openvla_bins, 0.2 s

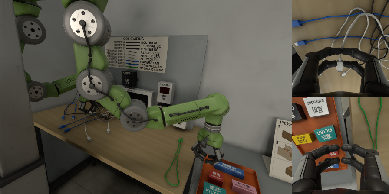R 255 269 614, -3 95 32, -77 -23 59, 3, tips 19 -9 131, 18 10 130, -18 9 131, -18 -9 130. L -392 113 986, -2 97 25, 61 -19 77, 0, tips 18 8 130, 18 -5 129, -18 -14 130, -18 14 130. Base. Camera 1336, 6 -96 -28

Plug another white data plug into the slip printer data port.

128 128 128 128 128 128 5 128 128 128 128 128 128 128 128 128 128 128 128 107 104 155 132 68 110 0 128 128 128 128 128 128 128 128 128 128 128 128 128 128 128
